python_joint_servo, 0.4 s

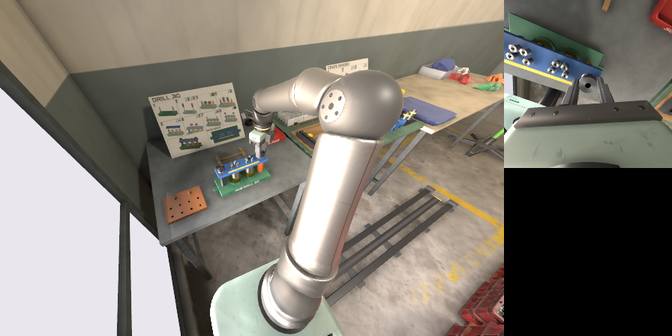R joints 50 20 43 103 -15 63 -34, 500 -119 129, 0 0 -100, 54 -84 0, 33. Torso joints 406. Base. Head -22 46. Camera 7 120 599, 64 -26 -72, -37 -93 0
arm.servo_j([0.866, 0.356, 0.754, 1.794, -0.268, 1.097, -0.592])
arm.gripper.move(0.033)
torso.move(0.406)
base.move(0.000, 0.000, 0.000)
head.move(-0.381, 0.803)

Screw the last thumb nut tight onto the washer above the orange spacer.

arm.servo_j([0.709, 0.320, 0.552, 1.789, -0.182, 1.089, 0.229])
arm.gripper.move(0.019)
head.move(-0.379, 0.803)
